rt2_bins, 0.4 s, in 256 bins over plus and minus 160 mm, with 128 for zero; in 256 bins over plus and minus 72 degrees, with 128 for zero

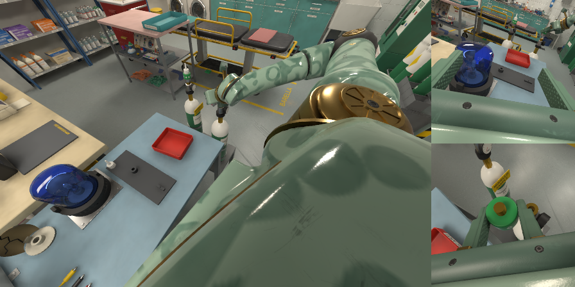R 424 -457 182, 67 -37 -65, -48 -88 0, 39. L 426 266 238, 41 -91 -7, -91 -42 4, 110. Base. Camera 89 -56 573, 36 -45 -82, -78 -63 0

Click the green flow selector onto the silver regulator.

0 124 96 125 128 128 128 201 128 128 128 128 128 128 0 128 128 128
